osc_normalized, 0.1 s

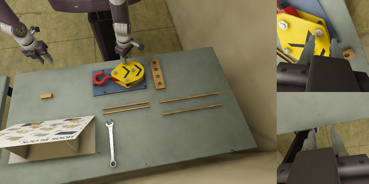R 266 -327 146, -1 0 -100, -1 -100 0, 35. L 305 94 123, 0 0 -100, -73 69 0, 35. Base. Camera 812 81 816, -39 6 -92, 16 99 0

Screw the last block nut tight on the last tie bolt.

[0.000, 0.000, 0.000, 0.000, 0.000, 0.000, 0.25, -0.012, 0.097, 0.038, 0.000, -0.002, 0.235, 0.25, 0.000, 0.000, 0.000]
